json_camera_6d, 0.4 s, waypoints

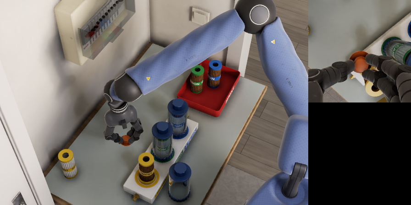R -103 126 1706, 7 62 78, 95 -29 15, 14, tips 0 -19 175, 15 20 177, -15 15 176. Camera 2472, -1 -63 -77
{"arm": {"position": [-0.103, 0.126, 1.706], "rotation": [-0.314, -0.733, 0.604, 0.947, -0.285, 0.146], "gripper": 0.014, "thumb": [0.000, -0.019, 0.175], "index": [0.015, 0.020, 0.177], "middle": [-0.015, 0.015, 0.176]}}

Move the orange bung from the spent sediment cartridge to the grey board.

{"arm": {"position": [-0.126, 0.165, 1.787], "rotation": [-0.387, -0.715, 0.582, 0.921, -0.336, 0.199], "gripper": 0.000, "thumb": [0.000, 0.003, 0.165], "index": [0.015, -0.001, 0.169], "middle": [-0.015, 0.002, 0.170]}}
